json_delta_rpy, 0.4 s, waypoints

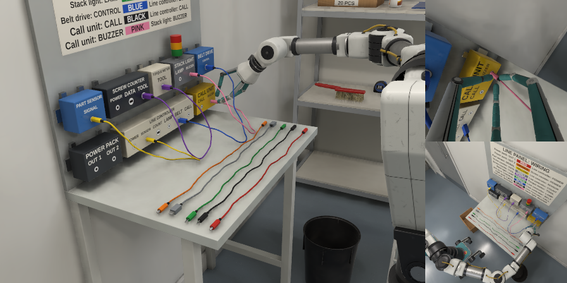R 822 -493 78, 73 2 -68, -68 -2 -73, 17, tips 0 -15 200, 13 8 200, -13 7 199. Base. Camera -56 759 584, 54 -73 -41, -81 -58 -4

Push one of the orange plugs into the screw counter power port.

{"arm": {"position": {"x": -68.6, "y": -6.2, "z": 26.0}, "rotation": {"roll": 0.0, "pitch": 0.0, "yaw": -0.3}, "thumb": {"thumb_x": 0.0, "thumb_y": 0.1, "thumb_z": 0.0}, "index": {"index_x": 0.3, "index_y": 0.3, "index_z": 0.1}, "middle": {"middle_x": -0.5, "middle_y": 0.2, "middle_z": 0.1}}, "base": {"forward": -0.1, "left": 0.0, "turn_left": 0.0}}
